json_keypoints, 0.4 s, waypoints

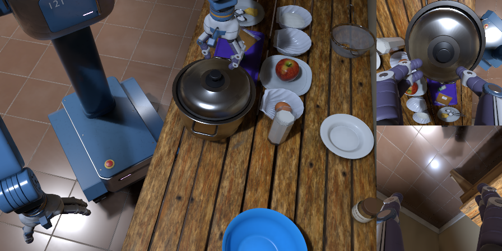R 637 -285 123, 0 0 -100, 0 100 0, 126, tips 0 -75 146, 12 74 147, -12 74 147. L 500 291 274, 7 1 -100, -83 -55 -6, 58, tips 0 38 145, 12 -37 146, -12 -37 146. Camera 1016 -124 982, -45 27 -85, 52 85 -1
{"right": {"points": [637.5, -285.6, 242.7, 637.2, -358.4, 122.5, 637.1, -212.3, 122.9], "thumb": [0.0, -74.9, 145.6], "index": [11.5, 73.6, 146.7], "middle": [-11.5, 73.6, 146.7]}, "left": {"points": [492.2, 288.9, 393.4, 468.1, 269.1, 271.2, 532.5, 312.1, 276.1], "thumb": [0.0, 38.0, 144.8], "index": [11.5, -36.7, 146.0], "middle": [-11.5, -36.6, 146.0]}}

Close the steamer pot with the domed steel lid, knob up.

{"right": {"points": [638.4, -284.9, 242.3, 638.0, -357.7, 122.2, 637.8, -211.6, 122.5]}, "left": {"points": [494.3, 323.0, 418.6, 472.1, 304.9, 296.6, 531.8, 344.9, 301.1], "thumb": [0.0, 35.9, 145.7], "index": [11.5, -34.4, 147.0], "middle": [-11.5, -33.9, 146.6]}}
